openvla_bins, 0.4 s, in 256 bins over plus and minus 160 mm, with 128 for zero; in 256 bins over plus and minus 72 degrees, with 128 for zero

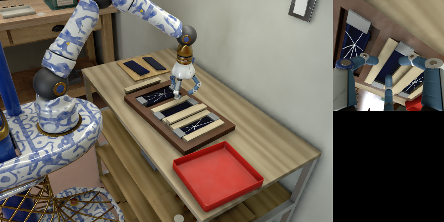R 62 -69 1240, -4 80 60, 60 50 -63, 49, tips 0 -33 135, 28 16 134, -28 17 134. Base. Camera 1592, 3 -80 -59

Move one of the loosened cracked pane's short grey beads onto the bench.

108 93 194 128 128 128 89 128 128 128 128 128 128 128 128 128 128 128 128
